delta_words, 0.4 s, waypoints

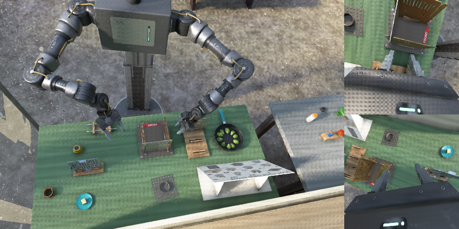R -158 1142 491, 38 82 -44, -76 0 -65, 70. L 180 1257 589, -42 91 -8, -18 0 98, 40. Base. Camera 1460, 10 87 47, 99 -11 0

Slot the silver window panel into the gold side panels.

R right 0 L right 109 down 7 away 68 tipaway 0 B500500500
